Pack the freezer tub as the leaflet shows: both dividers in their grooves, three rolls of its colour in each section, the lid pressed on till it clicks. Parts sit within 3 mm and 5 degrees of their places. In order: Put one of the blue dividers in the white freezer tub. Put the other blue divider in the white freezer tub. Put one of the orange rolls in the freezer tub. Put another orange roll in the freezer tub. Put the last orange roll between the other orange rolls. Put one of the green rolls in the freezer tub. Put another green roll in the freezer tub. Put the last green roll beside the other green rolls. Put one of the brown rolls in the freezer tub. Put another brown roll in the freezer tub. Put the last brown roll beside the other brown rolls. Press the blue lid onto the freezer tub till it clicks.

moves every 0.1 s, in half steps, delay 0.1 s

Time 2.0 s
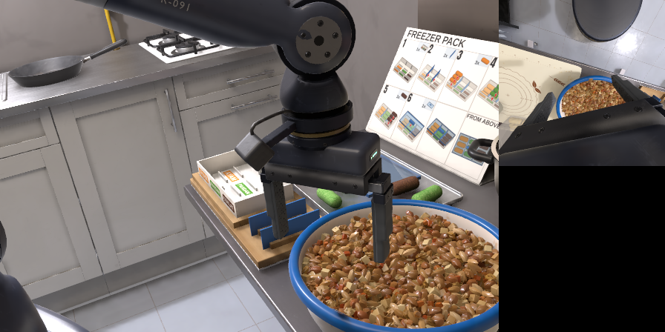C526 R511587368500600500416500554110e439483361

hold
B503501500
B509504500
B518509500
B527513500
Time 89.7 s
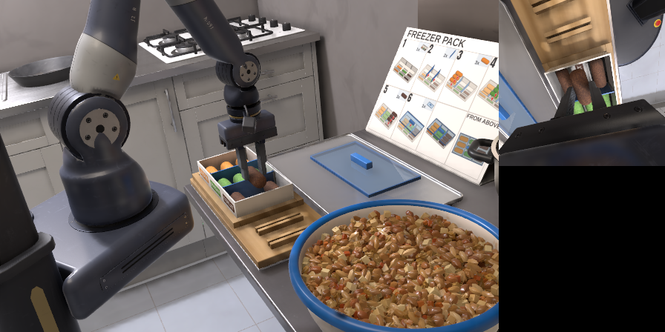C526 R485627496500600500409500459029e459490478

R500536500
R499528498
R499520498500502500510
R500510500500502500503
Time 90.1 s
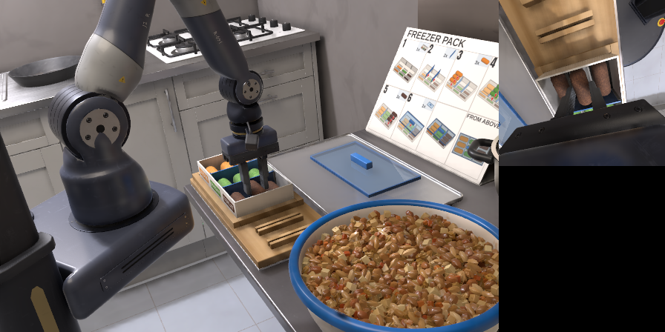C526 R485635496500600500409500459029e466495483

hold
hold
hold
hold
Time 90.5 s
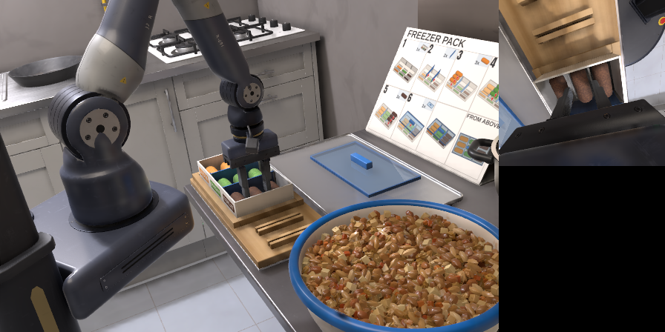C526 R485637496500600500408500460039e467496484

hold
hold
hold
R499478498
R499456498500500500504
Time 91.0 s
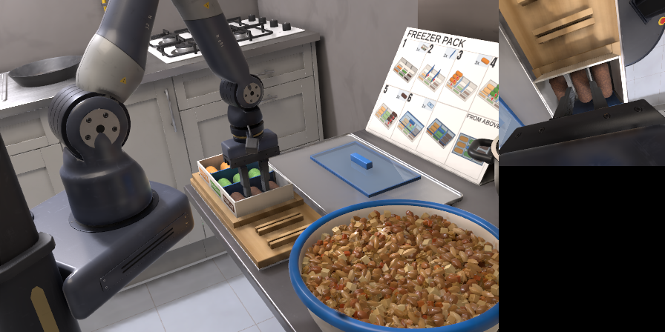C526 R485637496500600500408500460032e467496484

R497450499
R498460501
R500476500
hold
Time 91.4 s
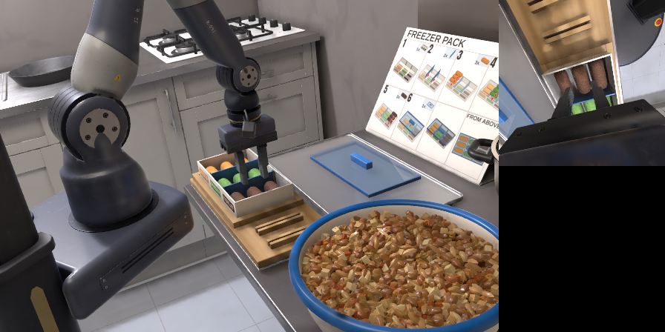C526 R485627496500600500408500460036e459490479

hold
hold
R522500513
R547502529
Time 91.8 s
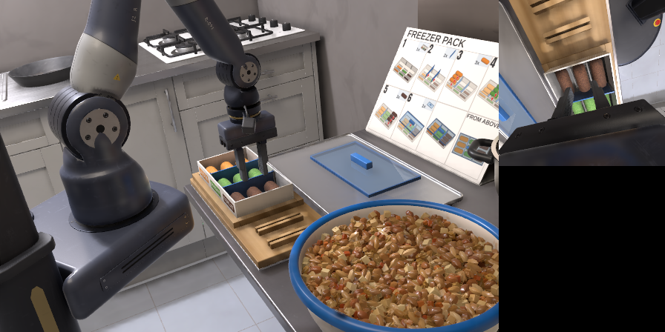C526 R485626496500600500408500460036e458490478

R578504548
R600504563
R614502571
R617502574502498499500
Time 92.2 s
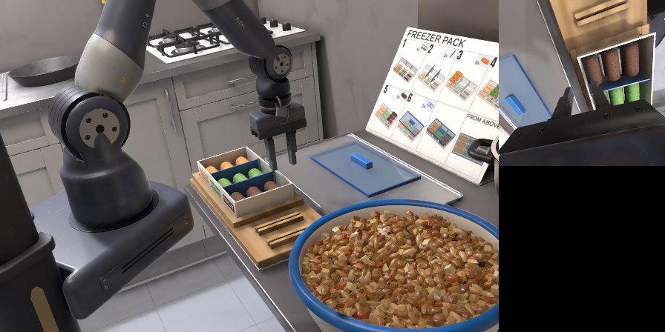C526 R504627508500600499408500460036e465495483

R616504572
R616504572
R615504573
R609506570
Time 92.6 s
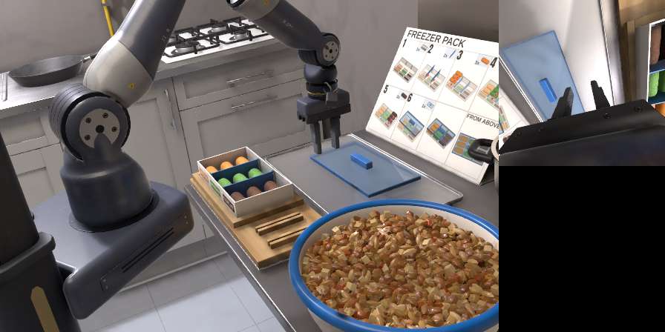C526 R530628523500600500409499459036e478508490

R584516554
R560530535
R533538520
R514540508
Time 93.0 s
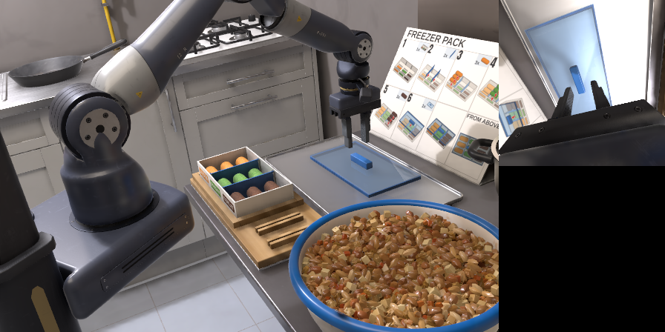C526 R547633534499600500409499459036e488524496

R503524503
R502506499
hold
hold
hold
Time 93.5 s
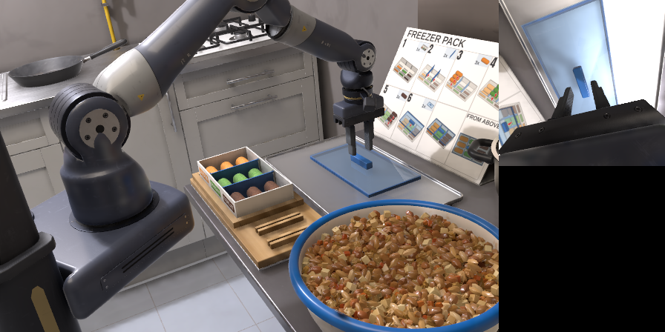C526 R548638534500600500409500459036e490529498

hold
R497498499
R497496499
R497496499
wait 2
R499514498
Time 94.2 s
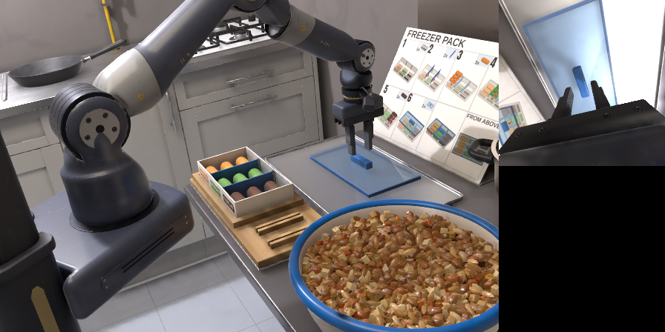C526 R548637534500600500409500459036e490529498

R499530498
R499534498
R497526499500498500500
R497514499
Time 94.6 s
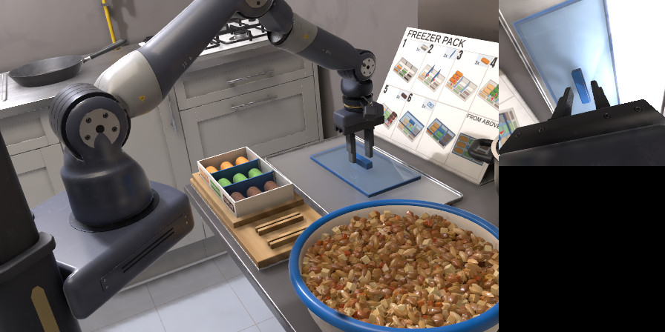C526 R548643534500600500409500459036e491532498

hold
hold
R499498498500500500471
hold
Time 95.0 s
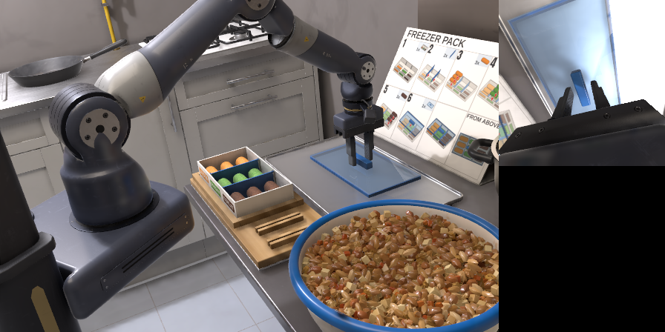C526 R548645534500600500409500458035e492533499

hold
hold
hold
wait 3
R500472500
